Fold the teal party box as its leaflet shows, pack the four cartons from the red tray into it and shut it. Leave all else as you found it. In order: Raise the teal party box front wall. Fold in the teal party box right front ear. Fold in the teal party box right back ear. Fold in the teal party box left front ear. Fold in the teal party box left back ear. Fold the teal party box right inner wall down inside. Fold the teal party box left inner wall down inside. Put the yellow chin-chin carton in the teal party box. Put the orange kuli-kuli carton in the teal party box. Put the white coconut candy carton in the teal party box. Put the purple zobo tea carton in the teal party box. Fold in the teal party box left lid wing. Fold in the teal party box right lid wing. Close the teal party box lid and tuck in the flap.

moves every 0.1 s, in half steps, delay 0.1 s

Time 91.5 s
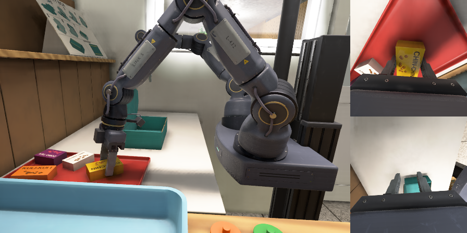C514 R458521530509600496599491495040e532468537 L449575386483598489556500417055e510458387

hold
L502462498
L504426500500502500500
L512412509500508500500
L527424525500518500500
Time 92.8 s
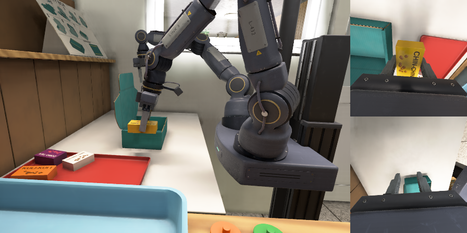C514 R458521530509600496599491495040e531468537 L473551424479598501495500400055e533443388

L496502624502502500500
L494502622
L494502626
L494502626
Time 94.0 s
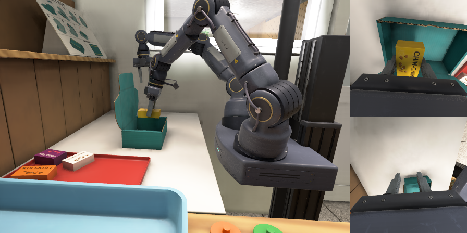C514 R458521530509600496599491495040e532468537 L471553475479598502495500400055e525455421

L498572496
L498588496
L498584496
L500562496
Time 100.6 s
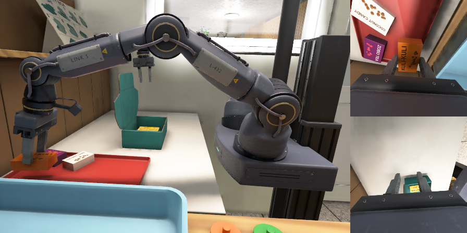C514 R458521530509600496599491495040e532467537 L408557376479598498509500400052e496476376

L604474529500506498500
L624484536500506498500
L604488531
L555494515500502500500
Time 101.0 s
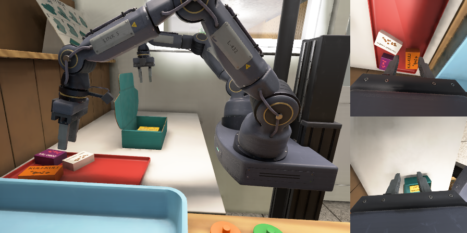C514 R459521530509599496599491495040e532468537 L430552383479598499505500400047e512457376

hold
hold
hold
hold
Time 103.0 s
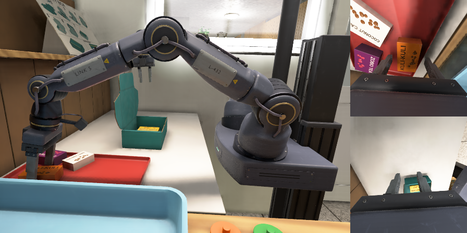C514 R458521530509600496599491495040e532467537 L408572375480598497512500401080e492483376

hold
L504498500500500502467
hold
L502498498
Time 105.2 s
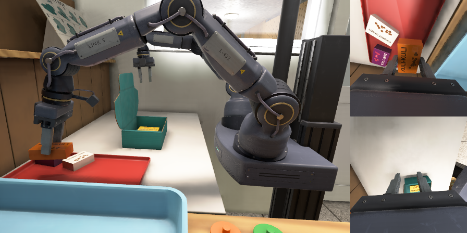C514 R458521530509599496599491495040e532467537 L423553380479598498509500400051e506462376

L634484545502508500500
L633486549500508498500
L629488558500510498500
L622488572500510498500
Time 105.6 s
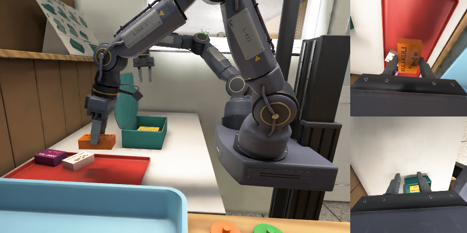C514 R458521530509599496599491495040e532468537 L451551391478598500503500400051e526447376

L608488583500510498500
L591490598500510498500
L567494603500508500500
L540498612500506500500
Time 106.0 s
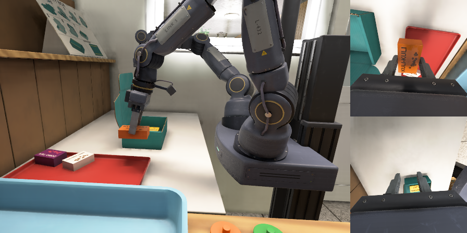C514 R458521530509599496599491495040e531468537 L470549410479598501496500400051e536442380

L518500617
L500502620
L492504625
L488504623
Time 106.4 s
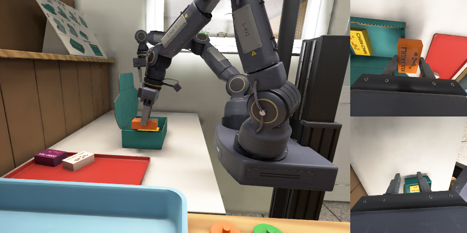C514 R458521530509600496599491495040e531468537 L471549436479598501495499400051e531444396

L490504613
L496502572
hold
hold
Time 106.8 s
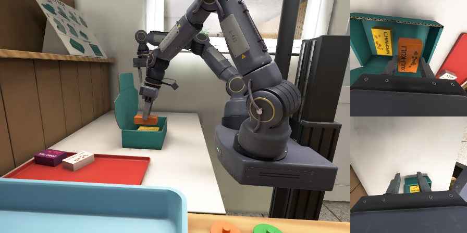C514 R458521531509600496599491495040e532468537 L470550452479598501495500400051e528448407

hold
hold
hold
L498536498
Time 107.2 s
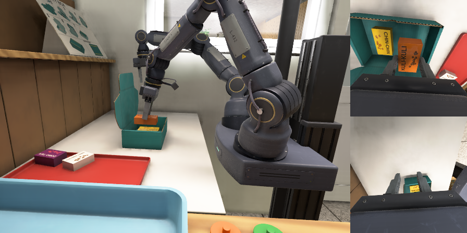C514 R458521530509600496599491495040e532468537 L470550452479598501495500400051e528448406

L498574498
L498592496500500498500
L498582498
L500558498
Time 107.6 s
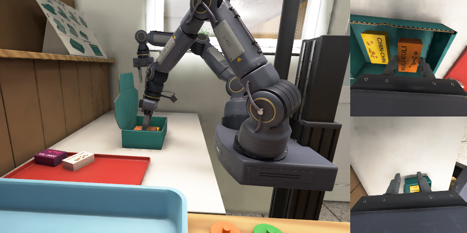C514 R458521530509600496599491495040e531468537 L469567452480598501494500400051e521454413

L502534498
L502514498
L502506496500500500515
hold
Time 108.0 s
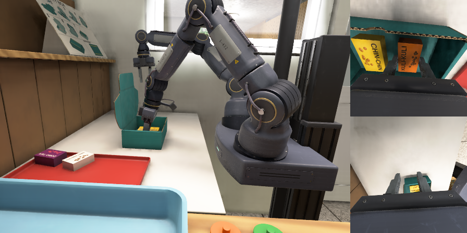C514 R458521530509600496599491495040e532468537 L469571452479598501495500400051e520456415

hold
hold
hold
hold
hold
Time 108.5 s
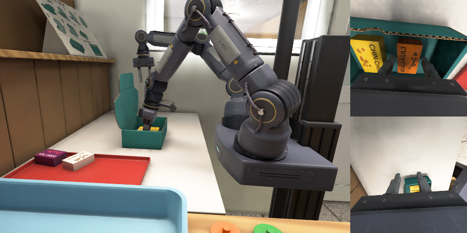C514 R458521530509600496599491495040e531468537 L469572452480598501495500400066e519457416

hold
hold
L510450499
L520406495500502500500
L525394479500504500500
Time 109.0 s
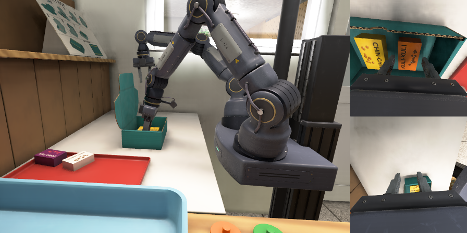C514 R458521530509599495599491495040e532468537 L470563452479598501494500400066e524451411

L522416457500508500506
L512450419500518500500
L506476382500526500510
L501492368500530500500
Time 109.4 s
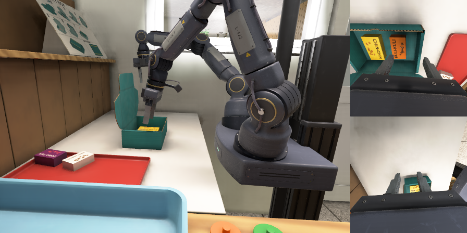C514 R458521530509599495599491495040e531468537 L473551436480598504482500402076e531444393

L493494368500536500500
L478498383500544500500
L461502396500552500500
L441504411500562500500
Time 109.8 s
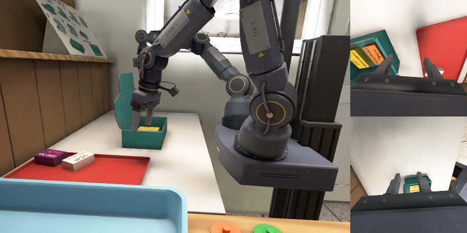C514 R458521530509600496599491495040e531468537 L468550411482598511452501412076e532444374

L428504422498570500503
L421506440498574500500
L422508456500576500500
L422508472500576502500
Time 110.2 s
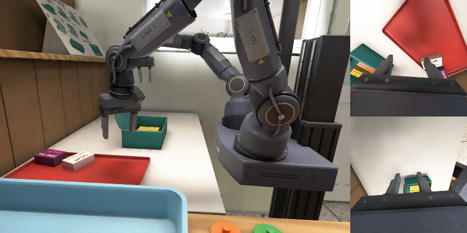C514 R458521530509600496599491495040e532468537 L452552397490598518414501449076e521453364

L423508486500576502503
L426508498500574502500
L426510504500576502500
L428510508500574502500
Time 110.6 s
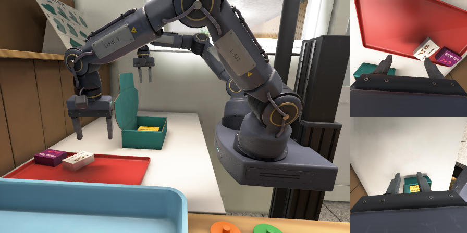C514 R458521530509600496599491495040e532468537 L435554396501598521400501502079e505468363

L430512510500570502500
L446526509500554502500
L468536504500534502500
L486524501500516502500
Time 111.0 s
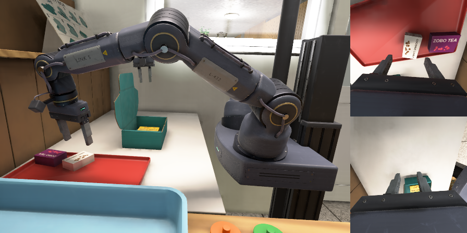C514 R458521530509600496599491495040e532467537 L424559398509598519409501542079e493484369

L496508498
hold
hold
L502534500
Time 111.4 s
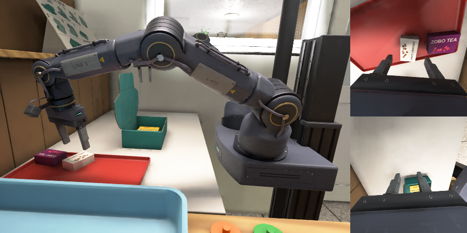C514 R458521530509600496599491495040e532467537 L423560398509598519410500544079e492485369

L504568500
L506572500
L502548500
L502524500
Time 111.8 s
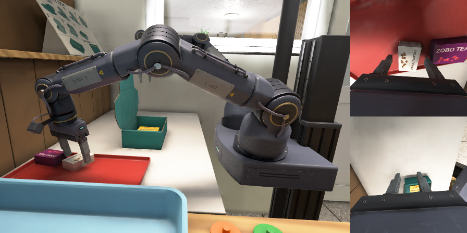C514 R458521530509600496599491495040e532467537 L423574398509598519410500544079e490491369

L502508500
hold
L502498500500500500466
hold
hold
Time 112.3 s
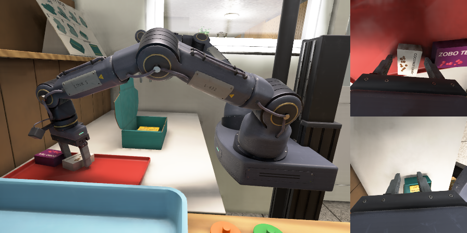C514 R458521530509600496599491495040e532467537 L423575398509598519410500544079e490491369

hold
hold
hold
hold
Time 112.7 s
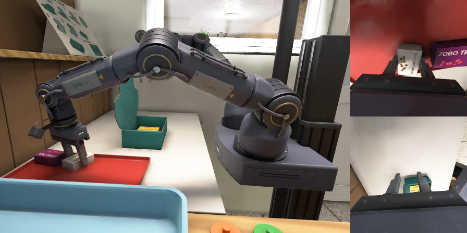C514 R458521530509600496599491495040e532467537 L423575398509598519410500544049e490491369

hold
L504462498500500500495
L504426498500498500500
L512416499500490500500
L526432499500478500500
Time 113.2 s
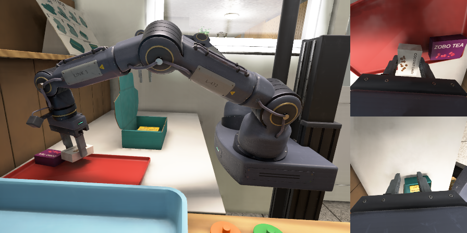C514 R458521530509600496599491495040e532467537 L424563398509598519409500541049e493485368

L542452494500462500500
L556466491500446500500
L566480491500438500500
L572486490500432500500
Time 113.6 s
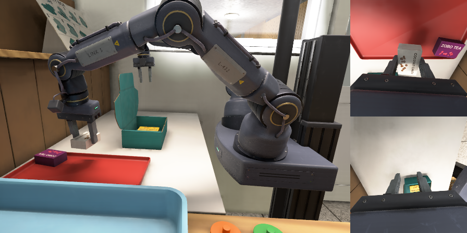C514 R458521530509599496599491495040e532468537 L435555396501598520400499505049e505469363

L572488494502430500500
L572488500502426498500
L568490507500428498500
L565490513500430498500
